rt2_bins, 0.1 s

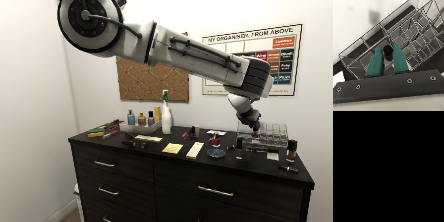R 1058 -137 77, 68 -18 -71, -25 -97 1, 24. Base. Camera 138 -350 361, 73 65 -22, 66 -75 -5

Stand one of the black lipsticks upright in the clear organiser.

0 121 130 135 128 128 128 165 128 128 128
